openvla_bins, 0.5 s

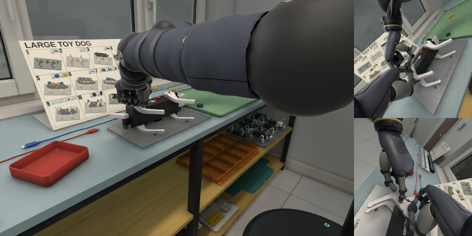R -127 -62 695, -2 93 37, -84 18 -50, 11, tips 17 28 107, 17 65 108, 6 44 66, -10 40 58, -21 40 53. L -105 -9 607, -6 86 50, 29 50 -82, 0, tips 33 -78 94, 29 -112 120, 6 -40 64, -10 -38 59, -22 -37 55. Base. Camera 1024, 2 -93 -37

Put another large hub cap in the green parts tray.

128 111 122 128 128 128 0 128 128 128 128 128 128 128 129 127 127 129 127 128 129 127 128 128 129 128 128 128 0 128 128 128 127 129 129 128 128 128 128 128 128 128 128 128 128 128 128
